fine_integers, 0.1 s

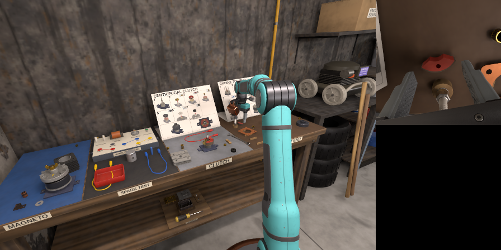R 824 -173 43, 0 0 -100, -88 -48 0, 62. Base. Camera -311 360 583, 90 -13 -42, -18 -98 -6
82360,-17252,4332,-26994,16036,45,6196,0,0,0

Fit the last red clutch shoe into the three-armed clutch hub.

82332,-17249,2241,-26956,16097,44,6196,-2,3,2
